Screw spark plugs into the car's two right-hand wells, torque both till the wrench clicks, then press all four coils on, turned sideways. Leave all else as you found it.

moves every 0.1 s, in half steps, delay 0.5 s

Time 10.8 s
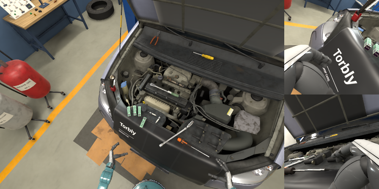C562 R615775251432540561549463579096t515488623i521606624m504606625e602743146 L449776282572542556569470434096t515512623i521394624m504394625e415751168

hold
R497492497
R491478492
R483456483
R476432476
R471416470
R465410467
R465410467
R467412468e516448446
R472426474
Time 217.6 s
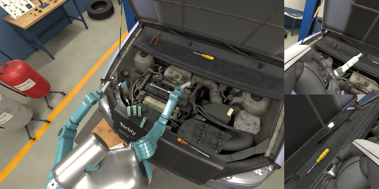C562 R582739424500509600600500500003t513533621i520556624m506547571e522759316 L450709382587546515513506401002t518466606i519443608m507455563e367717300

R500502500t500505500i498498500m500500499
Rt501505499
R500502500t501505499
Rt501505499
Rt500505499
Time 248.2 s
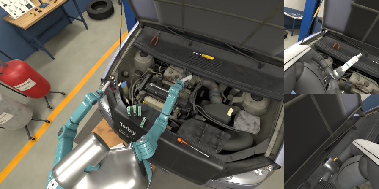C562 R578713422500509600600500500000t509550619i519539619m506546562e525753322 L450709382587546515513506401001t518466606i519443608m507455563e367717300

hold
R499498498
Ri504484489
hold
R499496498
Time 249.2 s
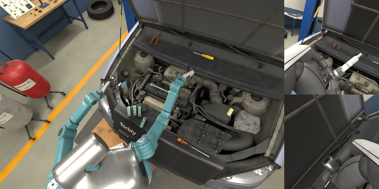C562 R578701422500509600600500500000t509551619i519538618m506547562e528747326 L450709382587546515513506401001t518466606i519443608m507455563e367717300

R418428470490474504500 L485536495501496489500
R413434473490472504500 L485538495499494487500
R408442474493472504500 L483536496499494487500
R402454476496470501500t511527483e495474518 L485538495501494489500
R397462479500470500500e490480516 L483538496499494490500
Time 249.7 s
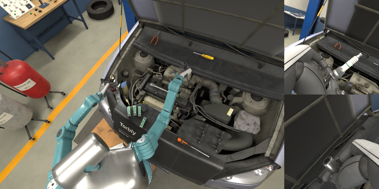C562 R567691418488513598599504511000t509551619i519538618m506547562e530744328 L448714382589542517516505401001t518466606i519443608m507455563e364720298

R394466479500470500500 L485538495499496490500
R394466479500470500500 L485538495501496489500
R394466482500470500500t510527483 L483536496499494487500
R395466480500468500500 L483536496499494487500
R394466479500468500500 L485538495501494489500
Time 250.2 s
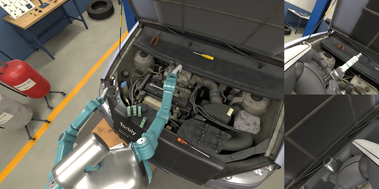C562 R542676411464519591593507535000t509551619i519538618m506547562e530736333 L444724381592532522522504402001t518466606i519443608m507455563e361731293

R394466479499470498500i503484489 L485538495501494489500
R392468480499470498500e464470523 L485538495501494489500
R394468479500470500500e463472522 L485538495501494489500
R395472475500468500500 L485538495499494490500
R396476472500466500500 L483538496498496489500
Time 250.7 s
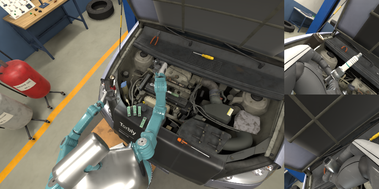C562 R513668405441519579581507559000t509551619i519538618m506547562e523730339 L440733380594522526526501404001t518466606i519443608m507455563e360741287

R396480469500464500500 L483538496499496487500
R394484467500464500500i503485490 L486538496501494489500
R396484466500462500500 L488536495499494490500
R395486465500462500500 L488532495499496490500
R393486466500464500500 L489524496501496492500
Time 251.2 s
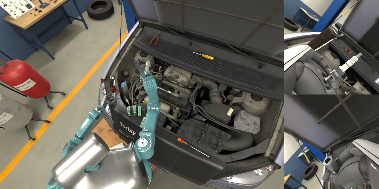C562 R484660398422519560562507578000t509551619i519538618m506547562e513723345 L436743379594513531531498405001t518466606i519443608m507455563e362750280

R394484467500464500500 L493516498
R400484468500466500500 L497508500500498497500
R407486470501468502500
R426490477503476500500
R453492486502484499500
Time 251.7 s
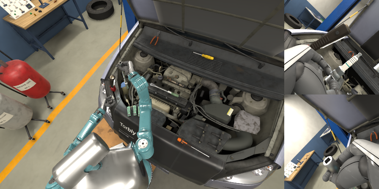C562 R455657388407519531533508594000t509551619i519538618m506547562e498719348 L432752378594503535535495406001t518466606i519443608m507455563e362756275

R479496492500492500500
Rt510527483
hold
hold
R500498500
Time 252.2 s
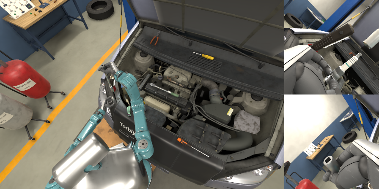C562 R431653380402519505506507600000t509551619i519538618m506547562e485715348 L431754378593501536536494407001t518466606i519443608m507455563e363757274

hold
hold
hold
L500498503498500501500
L501496510
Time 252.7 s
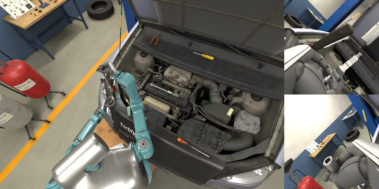C562 R430653379402519503504508600000t509551619i519538618m506547562e483715348 L432754378593502536536494407001t518466606i519443608m507455563e363757274

L500492518497500503500
L501490523495502504500
L500488527494502502500
Ri503485490 L498490525494500502500
Rt510528482 L499492520
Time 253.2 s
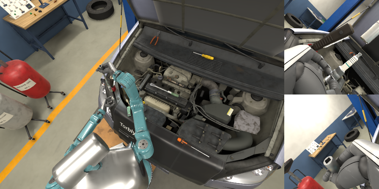C562 R430653379402519503504508600000t509551619i519538618m506547562e483715348 L432753378593502536536494407001t518466606i519443608m507455563e363757274

L501494513497500503500
hold
L500498503
hold
hold
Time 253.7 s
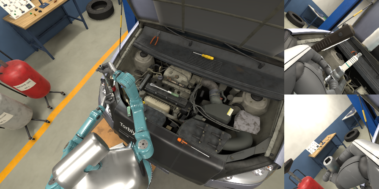C562 R430653379402519503504508600000t509551619i519538618m506547562e483715348 L432751384593506535535491407001t518466606i519443608m507455563e363751280

hold
L500498497
L500496494497500500500
L499494493496500501500
L499490493496498501500
L499486496e497500497
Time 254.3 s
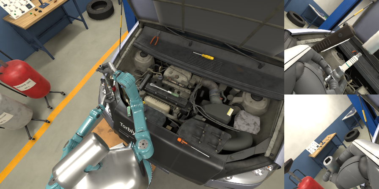C562 R430653379402519503504508600000t509552618i519538618m506547562e483715348 L432751386593507535535490407001t518466606i519443608m507455563e363749282

L500486497497500500500e494494502
L500482500
R500500500 L500484500
L501482502
L500482500
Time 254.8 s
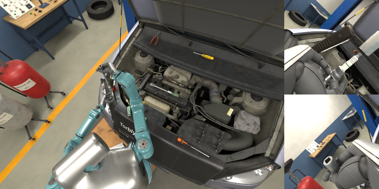C562 R430653379402519503504508600000t509552618i519538618m506547562e483715348 L432749384593508535536488408001t518466606i519443608m507455563e363750281

L500484500
Ri503486490 L498486501
L501488502
L501492502
Ri503487492 L500496500
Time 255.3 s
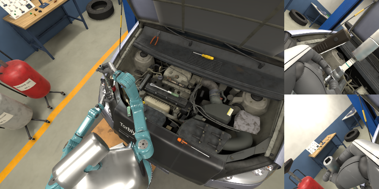C562 R430653379402519503504508600000t509552618i519538618m506547562e483715348 L432745385593508535536487408001t518466606i519443608m507455563e362749282

hold
Ri503486491
hold
hold
R498498501
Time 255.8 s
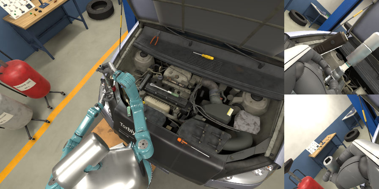C562 R430653379402519503504508600000t509552618i519538618m506547562e483715348 L432742385593508535536487408001t518466606i519443608m507455563e362748282

R494498505497500497500 L501498502503500500500
R489498509495500494500e510482505 L501498504506500500500
R486498515493500492500e514476507 L501498504507500499500
R485498516492500491500e512474505 L501498504507500499500
R483498517492500491500e507472505 L502498506506500498500
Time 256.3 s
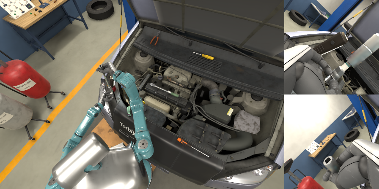C562 R430653379402519503504508600000t509552618i519539619m506547562e483715348 L432742385593508535536487408001t518466606i519443608m507455563e362748282

R483496517492500491500e503472503 L501498507506500498500
R486498517492500494500 L500500506507500499500t501494497i501506497
R489496512493500495500 L501498504
R492498507496500495500 L501500502503500500500
R495498504
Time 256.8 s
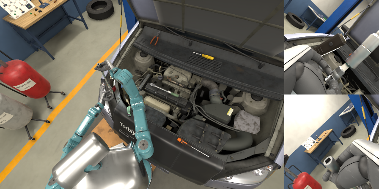C562 R426653382403525501505513599000t509552618i519539619m506547562e485710349 L432741386593506535536491407001t518466606i519443608m507455563e363748283

hold
hold
hold
R502498499499500498500
R502498499497500497500
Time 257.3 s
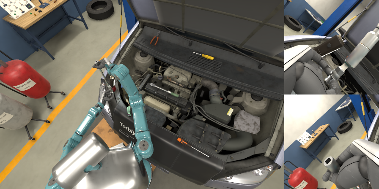C562 R423653386405530499505518598000t509552618i519538619m506547562e484705349 L432741387593504536536495407001t518466606i519443607m507455563e363747284

R500498500496500495500
R499500498493500495500
R499500498493500495500
R502500499496500495500
hold
